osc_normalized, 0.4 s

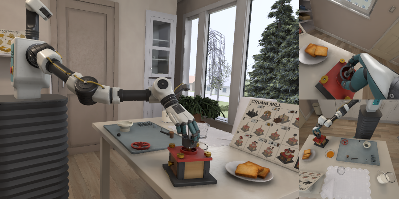R 403 -800 904, 28 -6 -96, -21 -98 0, 48, tips 16 13 124, 24 77 125, 6 77 125, -10 42 56, -22 42 51. Base. Camera -199 -1315 1143, 61 78 -12, 79 -61 3

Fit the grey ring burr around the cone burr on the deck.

[-0.004, 0.007, -0.067, 0.001, -0.012, 0.000, 0.30, 0.000, 0.000, 0.000, 0.000, 0.000, 0.000, 0.000, 0.000, 0.000, 0.000, 0.000, 0.000, 0.000, 0.000, 0.000, 0.000, 0.000, 0.000]
